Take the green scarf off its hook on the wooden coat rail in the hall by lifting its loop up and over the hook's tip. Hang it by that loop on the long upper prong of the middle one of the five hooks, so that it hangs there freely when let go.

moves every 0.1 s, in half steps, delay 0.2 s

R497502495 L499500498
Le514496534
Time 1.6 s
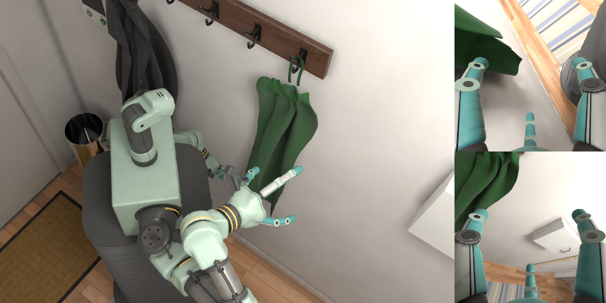C559 R537746373574529560567469432142t500418647i571541647m429541647e521772288 L506917459554573459436504423142t500582647i571459647m429459647e403873486

Le518486563
R497502495 L498502497e525476590
Le530470601
R498502497 Le535468602
Le543466602
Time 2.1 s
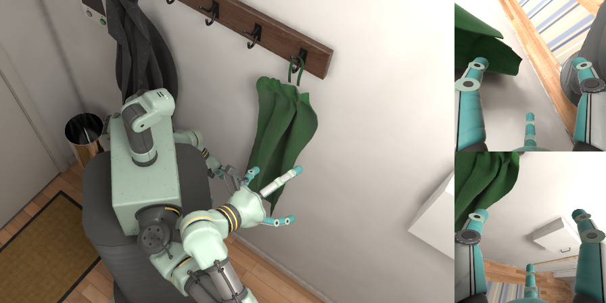C559 R537746373574529560567469432142t500418647i571541647m429541647e521772288 L506917458554573458436503423142t500582647i571459647m429459647e404870496

L503504505500500500500e512500514
R519506523 L513506518t500502499e502508486
L519508523e496514471
L512508514
R496500501
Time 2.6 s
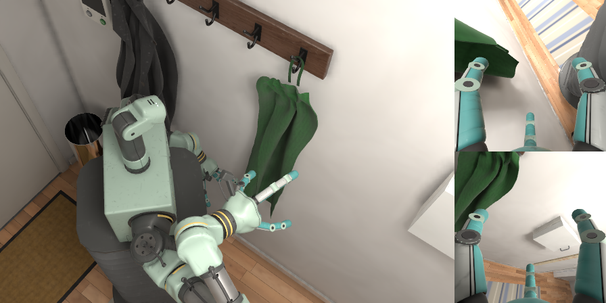C559 R537746373574529560567469432142t500418647i571541647m429541647e522771290 L505917456553573457436502423142t500582647i571459647m429459647e406868500

R487498495 L494500499500500500500
L494502499
R498502504 L496502501t500503499
R499500506 L501504502
R498500504 L501502504t500505498e504504495
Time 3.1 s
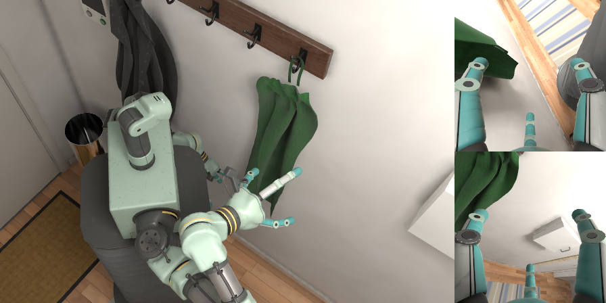C559 R537746372574529560567469432142t500418647i571541647m429541647e522771289 L505917455553573456436500423142t500579648i571459647m429459647e406869499

R500500503 L502502503e502508486
L500504503500500500500t500505497e508502504
hold
hold
L496500501
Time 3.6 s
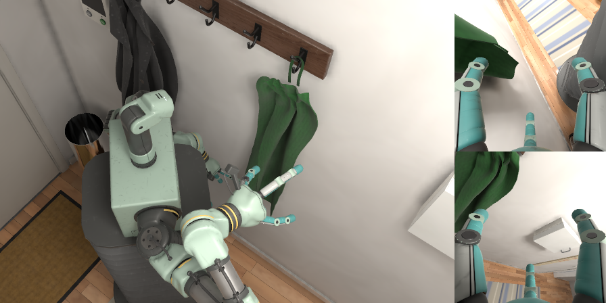C559 R537746373574529560567469432142t500418647i571541647m429541647e522771289 L506918455553573456437499423142t500580647i571459647m429459647e406869498

R504502502 Lt500506498
Lt500501500
L498500504t500492504i494503503m506503503
Lt500458510i480510508m519511508
Lt500428505i459520510m539523510
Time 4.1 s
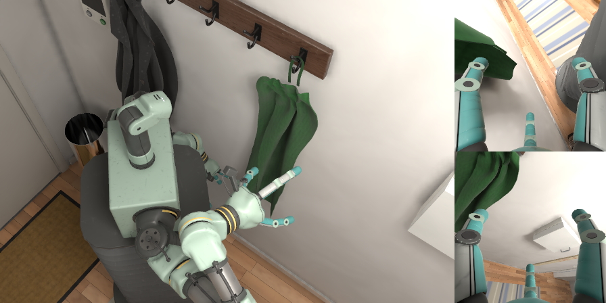C559 R536746373574529560567469432142t500418647i571541647m429541647e522771289 L505918454552573455436498423142t500579648i570459647m430459647e406869499

Lt500406486i451524507m547528507
Lt500421473i462518503m536522503
Lt500453476i479510500m520512500
Lt500487491i491504499
L503502505i476516491m524514491
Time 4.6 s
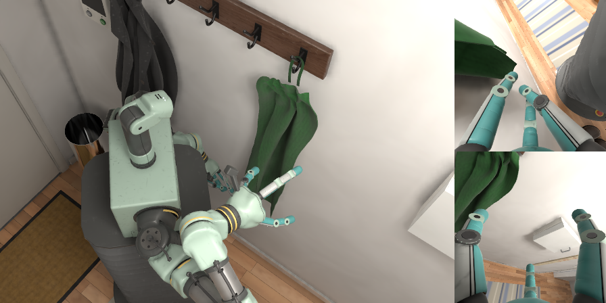C559 R537746373574529560567469432142t500418647i571541647m429541647e521771289 L505917455552573456436499423038t500470633i519484657m478488657e405869498

R500502500 Lt500511505i446536448m558533441
Lt500520504i454531390m546526385
Lt500526504i492505373m506498371
L501502504t500523504i505495384m491482393
Lt500527512i507486391m486476408
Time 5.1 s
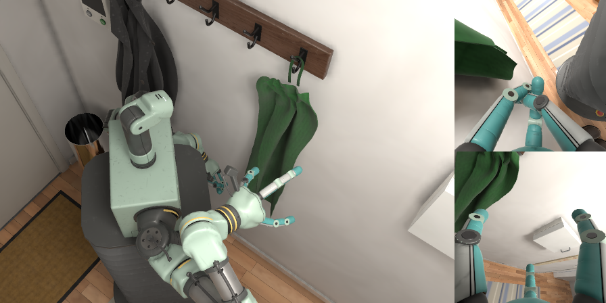C559 R537746373574529560567469432142t500418647i571541647m429541647e521771289 L505917455552573456436499423031t500471622i491514632m512523613e405869498

Lt500525518i508486393m489476409
Lt500524520m489477410
Lt500522523m487476409
L500504507t500522523m487477409
L499510513501496502500i509487394m489477410
L498522521502488503500t500521523m489478411e506498508
R498502501 L495536531506482505500t500521522m487477410e500498503
L489548540509474509500i510487395m487478410e494498499
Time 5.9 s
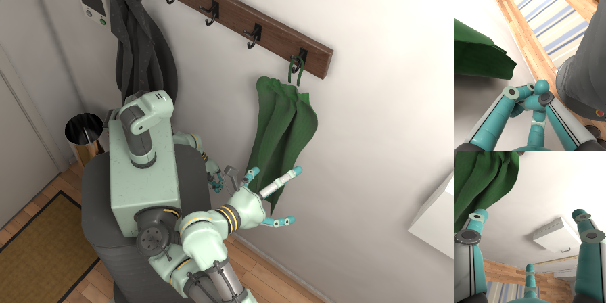C559 R537746373574529560567469432142t500418647i571541647m429541647e521771289 L505919456553573457438499422032t500471608i489513631m512523613e405869498

L479560549511468509500t500520522m490479412e487496495
L469568556512462511500m490480412e481494491
L457576560514460510500t500520522i511488396m487479411e478492489
L448578561516458508500m489480412e475490486
L436580562517458507500t500519522i512488397m490481413e472488485
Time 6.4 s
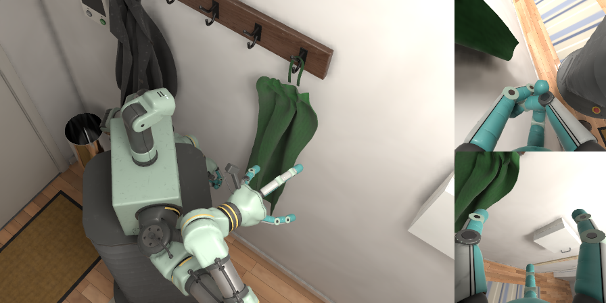C559 R537746374574529560567469432142t500418647i571541647m429541647e521771288 L502929466555579472454501411032t500471607i489512630m513523612e400867495

L426578565519460506500t500519522m487480413e471486484
L416576562519464506500t500524525m489481414e468484483
L407572556518468505500t500522524i514490399m490483415e467482481
L399568544517472503500t500519522m487482414e466480480
L394562533516478501500m489482415e466480480
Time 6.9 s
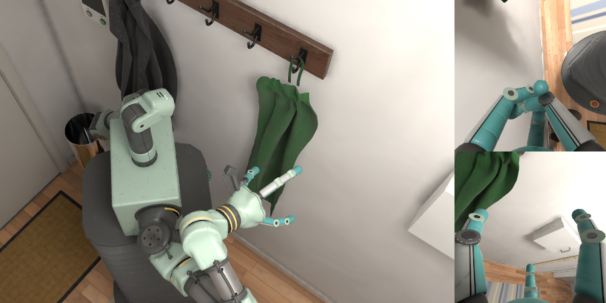C559 R537746373574529560567469432142t500418647i571541647m429541647e521771288 L488946480555583498481510402032t500470605i487510628m513522611e392864490

L392554520513484501500t500518523i516492401m490484416e469478480
L390548511510488503500t500523528m487483416e470478485
L392542500m489484417e474478487
L394538492503496505500t500524528i517494402m489486418e476480490
L399534485501500504500t500524529m489484417e478480493
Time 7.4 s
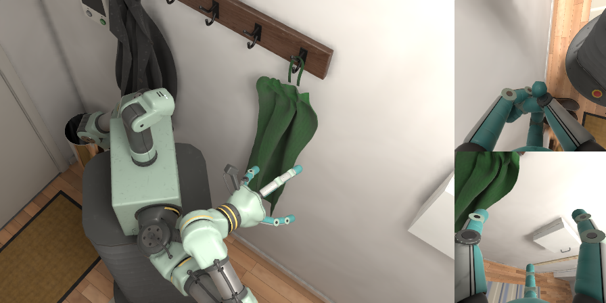C559 R537746373574529560567469432142t500418647i571541647m429541647e521771288 L466958487553584513495519402032t500469602i486507627m514520609e383858483

L409530481499500506500t500524528m490486417e482482495
L417524480497502507500m487484416e486484500
L432520480497502507500m490486418e491488504
L447514484496502505500t500524529m487484416e494490509
L465510488t500524528m489484417e499494513
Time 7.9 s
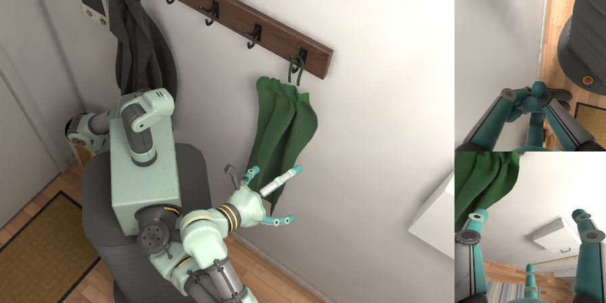C559 R537746373574529560567469432142t500418647i571541647m429541647e521771288 L446964484549586513494518402032t500469602i485507627m514520609e378854478

L478506493t500524529m490486418e503498518
Lt500524527i517493403m489484417e505500521
Lt500520525i517494403m490486417
Lt500525528m487484416
Lt500521525m490486418
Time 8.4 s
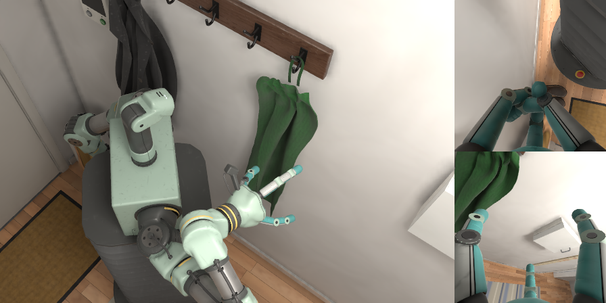C559 R537746373574529560567469432142t500418647i571541647m429541647e521771288 L440965482548587512493517402032t500468602i485507626m514520609e377853477

Li517494403m487484417
Lt500525528m489484417
L499502498500500500500t500523529m490486418
L498504497t500519527m489484418
Li517494404m490486418
L495504496t500520527i517495404m487485417
L496504498i517494404m490486418
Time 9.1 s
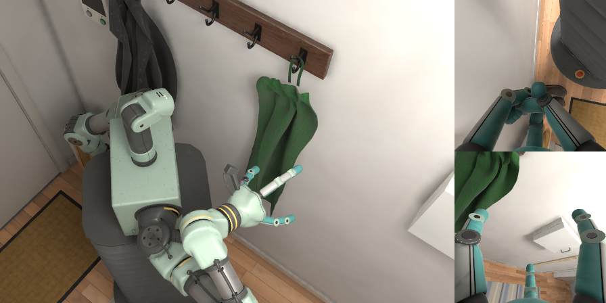C559 R537746373574529560567469432142t500418647i571541647m429541647e521771288 L440965482548587512493517402032t500468600i484506626m514519608e377853478

Li517495404m487485417
Lm489485418
Lt500520528m488485417
R502504499501496502500t500506500i495497500m505497500 Lt500520527m489485418
R515508514507482503500t500512500i490494500m510494500 Lt500520528m488485417
R531512530512468506500i490494500m510494500 Lm489485418
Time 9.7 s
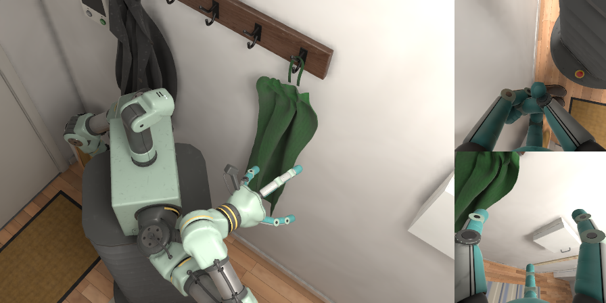C559 R537746373574529560567469432142t500419647i570540647m430540647e521772288 L440965482548587512493517402033t500468601i484506625m514519608e377853477

R543518540515460511500t500509499i491495499m509495499 Lt500520526m490486418
R547518543517456510500t500506500i491495500m509495500 Lt500524528m490485418
R546520544517456510500t500506500i490495500m510495500 Lm490486418
R544520545517456510500t500506500i490494500m510494500 Lm488485417
R544518545517456510500t500507500i490494500m510494500e562586574 Lm490486418
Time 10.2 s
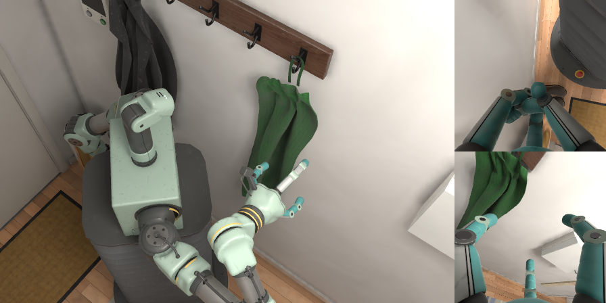C559 R545748382553527580584480450112t500434647i554531647m446531647e530788293 L440965482548587512493517402033t500468601i484506625m514519608e377853477

R544518545517456510500t500507500i490494500m510494500 Lt500520526m488485417e506502515
R547518545517456510500t500508500i490494500m510494500 Lt500525531m491486419
R547520545518456512500t500508500i490494500m510494500 Lm488485417
R547520545518458512500t500509500i490494500m510494500 Lm490485418
R545520547517458510500t500509500i496497500m504497500 Lm488485418
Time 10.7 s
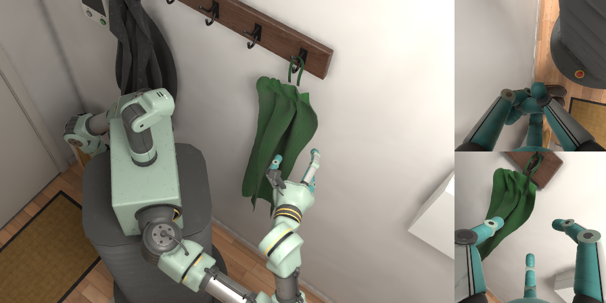C559 R554752393523519595597491479082t500445647i540523647m460523647e540805306 L440965482548587512493517402032t500468599i484506625m514519608e377853477

R543518548517458510500t500510500i496498500m504498500 Lm490485418
R541518547517456510500t500511500 Lt500525532m490486419
R538516544517456510500t500505499i490495498m510495498 Lt500525531m490485418
R537514545517456510500t500501500i499499500m501499500 Lt500525532m490486418
R535512549517456510500t500502500 Lt500525530m490485418
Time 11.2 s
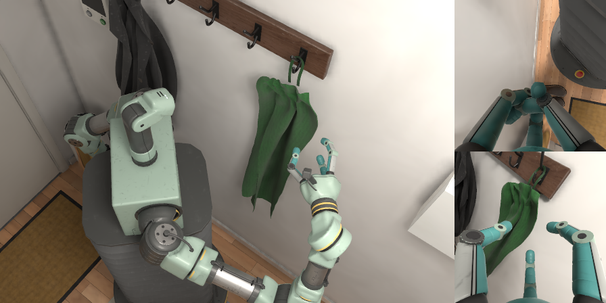C559 R563755404490508599600500510061t500460647i532519647m468519647e546814322 L440965482548587512493517402032t500468600i484506625m514519608e377853477

R532510556518456512500 Lt500525531m490486418
R529506562517458510500t500503500 Lt500524529m488485417
R526502568517458510500i501501500 Lt500522527m491486419
R518498568517458510500 Lt500526530m488485417
R511494561515460511500 Lt500521526m491486419
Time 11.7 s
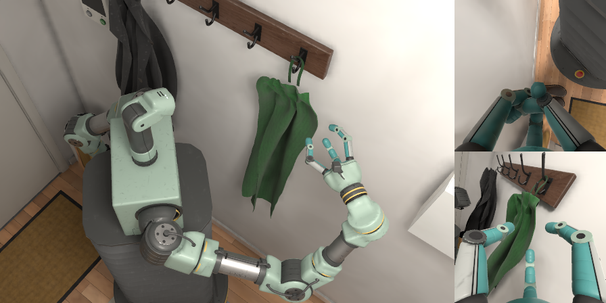C559 R569756416459494591591504541060t500462647i533518647m467518647e551813340 L440965482548587512493517402033t500468601i484506625m514519608e377853477

R503496539510474507500 Lt500522528m488485417
Lt500526530i517495405m490485418
Lm488485418
Lt500524531m490485418
Lm491486419
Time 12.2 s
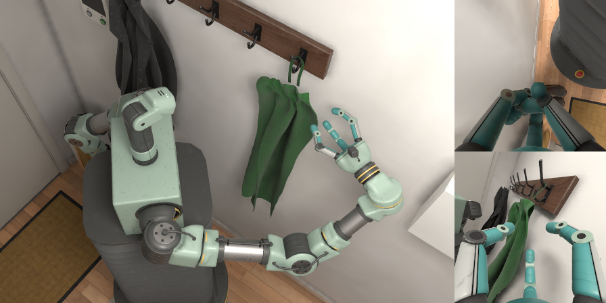C559 R571755425444486582582505557060t500462647i533519647m467519647e553809351 L440965482548587512493517402032t500469598i484506625m514519608e377853476

Lm490485418
R488500514502494499500 Lm490486419
R473496534502486499500 Lm488485418
R457494550503480498500 Lm491486419
R447492557503480498500 Lm488485417
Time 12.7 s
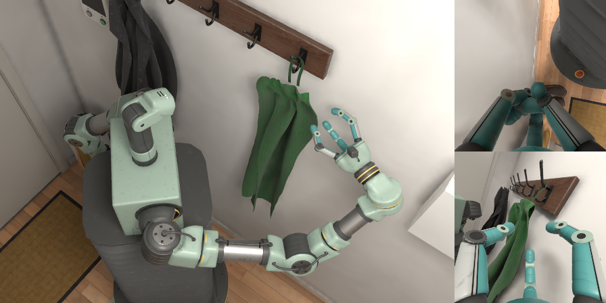C559 R570755426442486580580505559060t500462647i533519647m467519647e553808353 L440965482548587512493517402032t500468599i484506625m514519608e377853476

R447492550504484495500 Lm491486419
R451492542505492494500e497492561 Lt500524531m488485418
R454492532507498493500 Lt500524531m490485418
R455494530507500493500t500501500i498499500m502499500 Lt500524530m488485418
R455494530509502491500t500505500i495497500m505498500 Lt500522528m490485418
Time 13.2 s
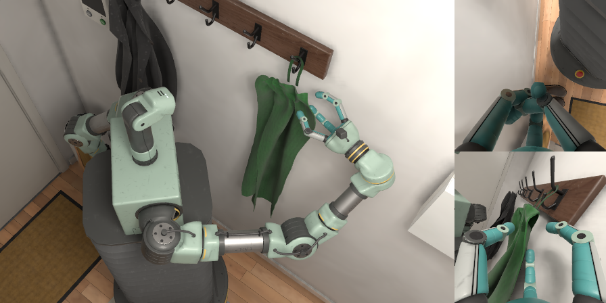C559 R560753437434486574574500567060t500462647i533519647m467519647e553808363 L440965482548587512493517402033t500468600i484506625m514519608e377853476

R455494530509502491500 Lt500520526m491486419
R462494522t500505500i495497500m505497500 Lt500520527m490485418
Rt500505500i495497500m505497500 Lt500525530m490486419
R488500501502500499500t500505500i495497500m504497500 Lt500526531m488485418
Rt500505500i495497500m505497500 Lt500522528m490486419
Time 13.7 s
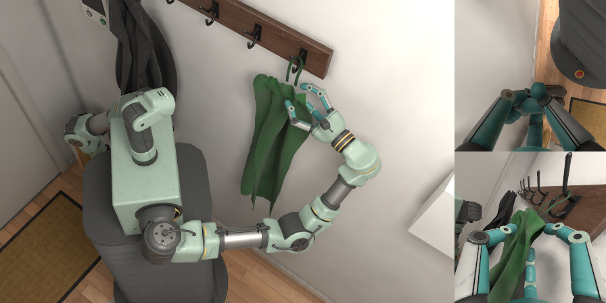C559 R553752443434486574575493566047t500468646i527516647m473516647e552811368 L440965482548587512493517402033t500468600i484506625m515519608e377853476

Rt500505500i495497500m505497500 Lt500524532m488485418
Rt500505500i495497500m505497500 Lt500524532m491486419
Rt500501500i495497500m505496500 Lm488485418
Rt500499500i495497500m505496500 Lm491486419
Ri495497500m506495499 Lt500524531m488485418
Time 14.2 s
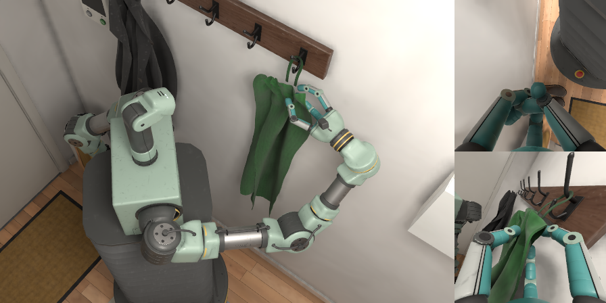C559 R553752443434486573575493566035t500473647i520512647m478514648e552811368 L440965482548587512493517402032t500468599i484506625m515519608e377853476

Ri495497500m506495499 Lt500524532m490485418
R494500495i495497500m506496499 Lt500524531m488485418
Ri495497500m506496499 Lt500524532m490485418
Ri495497500m506496499 Lt500524531m488485418
Ri495497500m506496499 Lt500525531m490485418
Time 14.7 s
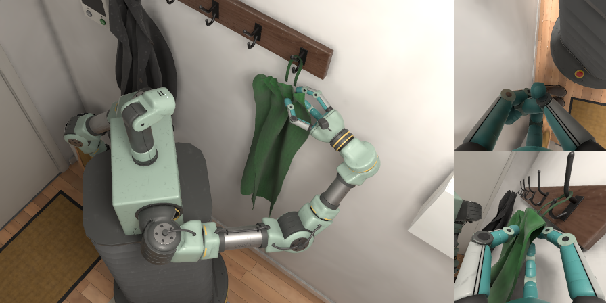C559 R553752443434486573575493566026t500471647i513507647m484510648e552811368 L440965482548587512493517402033t500468600i484506625m514519608e377853476

Ri494497499m506496499 Lt500524529m491486419
Ri499499499m506495499 Lt500520527m490485418
Rm506495499 Lt500526530m490486419
Ri500500499m506495499 Lt500521527m490485418
Rm507495498 Lt500522528m490486419
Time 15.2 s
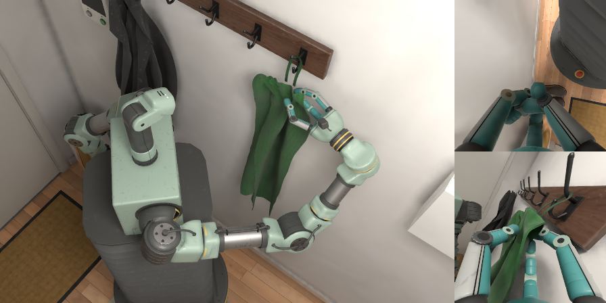C559 R553752443434486573575493566021t500470647i510506647m489508648e552811368 L440965482548587512493517402033t500468600i484506625m515519608e377853476

Rt500504499i497498499m505496497 Lt500523530m488485418
Rt500517493i482490488m519488486 Lt500526531m491486419
Rt500528487i470483476m531481473 Lt500523531m488485418
R494502495t500534481i466480467m534478465 Lm491486419
R491504491t500532482m531478467 Lm488485418
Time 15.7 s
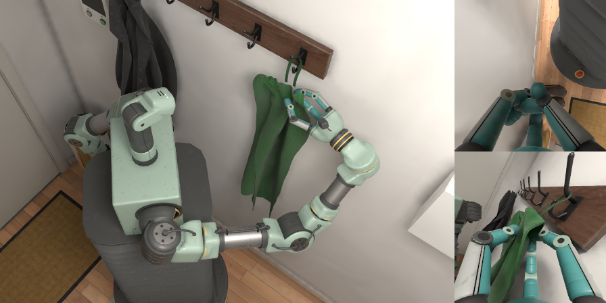C559 R553752443434486573575493566012t500473646i506505645m496506645e552811368 L440965482548587512493517402032t500468598i484506625m515519607e377853476

Rt500531483i468481469 Lm491486419
Lm488485418
Lt500524531m490485419
Lm488485418
Lt500524531m490485419
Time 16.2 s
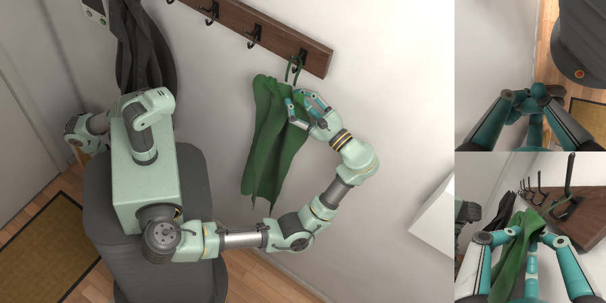C559 R552752443434486574575493566012t500474645i506505645m496506645e552812368 L440965482548587512493517402033t500468599i484506625m515519607e377853476

Lt500524530m488485418
R491500487493498505500 Lm490485419
R484492477480498514500 Lt500524531i517495406m491487419
R477484467469496522500 Lt500520528i517496406m490485419
R472480461464496525500 Lt500524530i517495406m490486419
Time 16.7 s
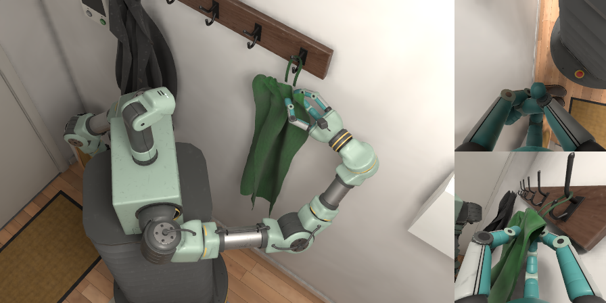C559 R552751442434487574575498566012t500474645i506505645m496506645e552812367 L440965482548587512493517402033t500468599i484506624m515519607e376853476

R472476461462496527500 Lt500522528i517496406m490485419
R472476464462496527500t500525488i474483477m525481476 Li517495406m490486419
R475472464467496523500t500523489i475484479m524482478 Lt500524530i517496406m488485418
R477468467477498516500 Lt500526531i517495406m490486419
R479458471487498509500t500526487i472483475m526480474 Lt500520529i517496406m488485418
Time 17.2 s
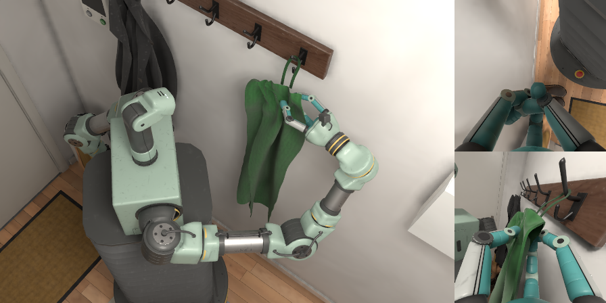C559 R547747435434494575571530564012t500474646i507505645m497507645e553807360 L440965482548587512493517402033t500468598i484506624m515519607e376853476

R480452472t500529485i469481471m529479470 Li517495406m491486419
R476446470t500530484i468480469m530478468 Lt500520530i517496406m488485418
R474446467500500503500 Li517495406m491486419
R468446459 Lt500521529i517496406m488485418
R463448450 Lt500521530i517495406m490485419
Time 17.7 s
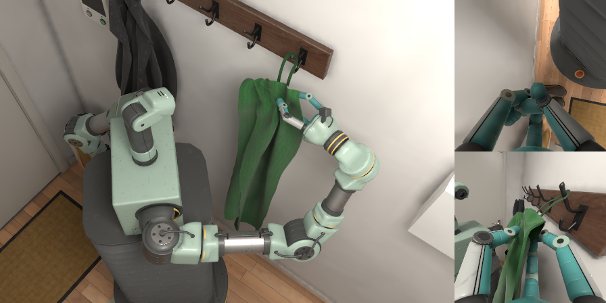C559 R543736429434496575569537563012t500474645i506505645m497506645e554799358 L440965482548587512493517402033t500468598i484505624m515519607e377853476

R466460455t500530484e500474500 Lt500521529i517496406m488485418
R475476468e500484510 Li517495406m490485419
Li517496406m488485418
Lt500521529i517495406m490485419
Lt500521528i517496406m490487419
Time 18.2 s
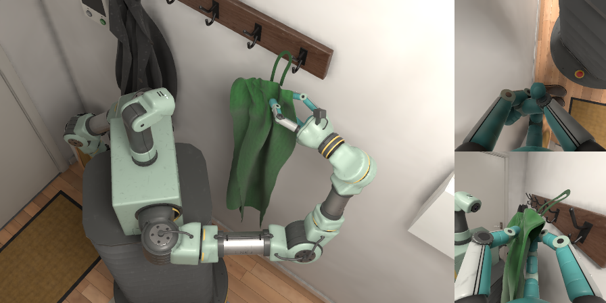C559 R538729423434496575569537563012t500474645i506505645m497506645e554795355 L440965482548587512493517402033t500467599i483505624m515519607e377853476

Lt500525532i517495406m490485419
R488502501 Lt500522529i517496406m490487419
R463502524 Li520494405m490485419
R433502547 Lt500524530i517495406m490486419
R411502568 Lt500526531i520495405m488486418
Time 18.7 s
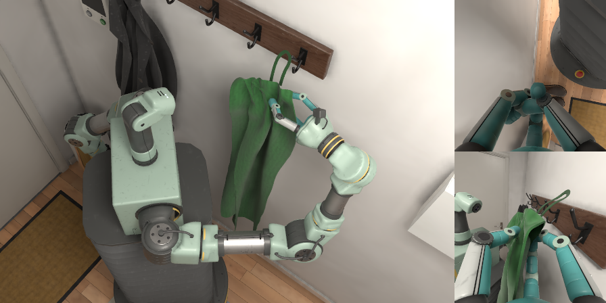C559 R537729424434496575569537563012t500474645i506505645m497506645e554796356 L440965482548587512493517402033t500467600i483505624m515519607e377853476

R404502572501502502500 Lt500524532i516496406m490486419
R403502574 Lt500524531i517495406m488485418
R406502571 Lt500524532i520494405m491487419
R405500570 Lt500524531i516496406m488485418
R405500570501500502500e482496582 Lt500524532i517495406m491486419
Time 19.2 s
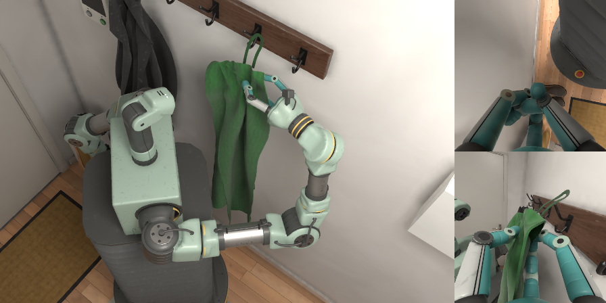C559 R519730440434496575569537562012t500474645i506505645m497506645e553798368 L440965482548587512493517402033t500468598i484505624m515519607e377853476

R403500571e480494583 Lt500524531i517496406m488485418
R404502572e475492586 Lt500524532i517495406m490485419
R404502572 Lt500524531i517496406m488485418
R404502572501502502500 Lt500524532i517495406m490485419
R403500571e479472554 Lt500524531i517496406m488485418
